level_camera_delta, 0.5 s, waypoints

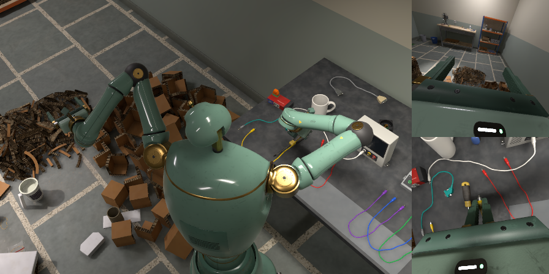R 271 1468 1181, 36 88 31, 65 0 -76, 9. L -689 1141 1133, -62 7 78, 79 4 62, 110. Base. Camera 2421, -9 77 63, 99 11 0

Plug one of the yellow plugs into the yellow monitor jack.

R618508457500501500491 L500500500 B500500500
